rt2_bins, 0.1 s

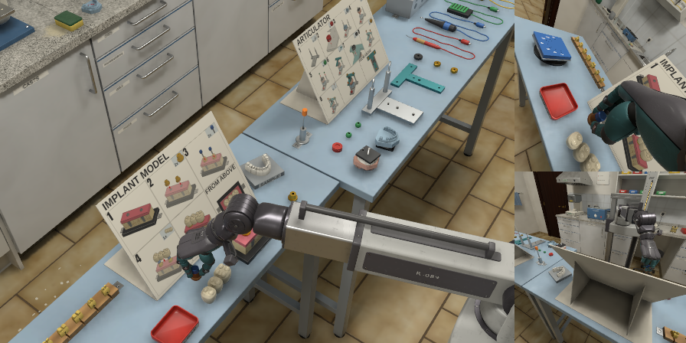R 712 250 1013, 0 0 -100, 88 47 0, 10, tips 15 35 122, 24 61 123, 6 59 122, -7 28 64, -17 31 56. Base. Camera 118 890 2227, 38 -59 -71, -84 -54 -1

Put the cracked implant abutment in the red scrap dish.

0 128 146 125 128 128 128 255 128 127 128 128 128 128 128 128 128 128 128 128 128 128 128 128 128 128
